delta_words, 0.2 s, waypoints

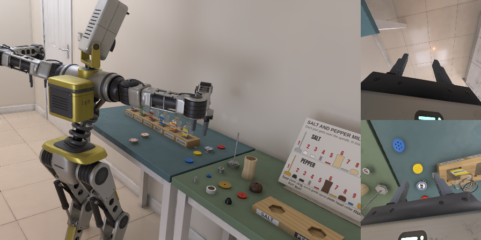R 140 527 1445, -3 100 -2, -65 0 76, 64. L -797 481 1858, 0 100 0, -96 0 -30, 63. Base. Camera 644, 3 32 95, 100 -10 0

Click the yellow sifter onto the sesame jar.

R right 5 down 42 near 11 tipaway 1 tipright 1 L right 0 B500500500
